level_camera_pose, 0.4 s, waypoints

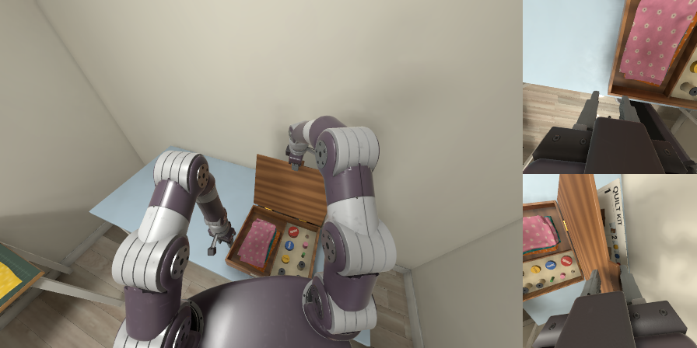R 157 531 567, 13 94 32, 34 -34 88, 37. L -156 757 310, 0 100 1, 93 0 -37, 39. Base. Camera 939, 0 72 69, 100 0 0
R539633392513594532534466588037 L461689328500600501593500463039 B500500500

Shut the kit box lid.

R539633392513594530534467588037 L461689328501600501593500464039 B492505500
